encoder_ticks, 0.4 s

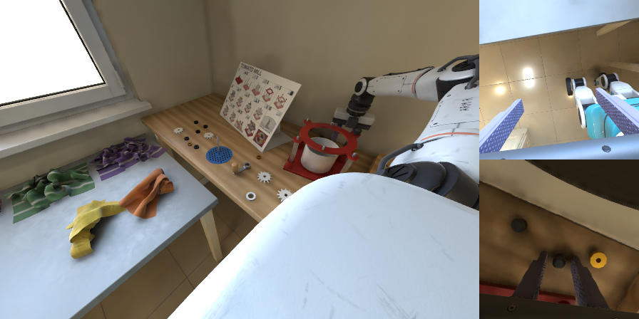R joints 25 104 -60 57 121 -69 26, 209 -772 15, 0 0 -100, -96 -27 0, 42. L joints 3 126 39 123 -37 99 -131, 257 271 308, 0 0 -100, 0 -100 0, 128. Torso joints 391. Base. Head -46 43. Camera 128 -59 465, 51 -52 -68, -72 -70 0
2327,3226,1361,2693,3428,1259,2341,42,2079,3476,2496,3445,1625,3170,562,128,391,0,0,2048,1528,2537

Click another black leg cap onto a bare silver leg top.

2327,3226,1362,2695,3426,1260,2343,0,2079,3476,2496,3445,1625,3170,562,128,391,0,0,2048,1529,2537
